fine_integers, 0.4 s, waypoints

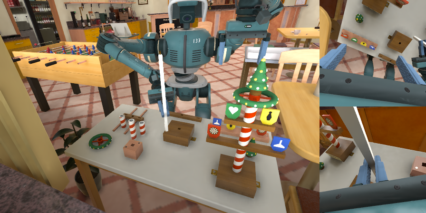R 540 -51 167, 83 33 -45, 36 -93 -2, 11. L 530 206 385, 0 0 -100, 0 -100 0, 110. Base. Camera 1142 64 550, -85 -19 -49, -19 98 -5
53990,-5114,16720,-24661,-4447,-15168,1092,52981,20628,38517,-31413,-13,-2,11000,0,0,0

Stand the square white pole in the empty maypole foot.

49235,-996,16104,-27457,1232,-15918,16,52985,20648,38508,-31417,-13,2,11000,4,12,2
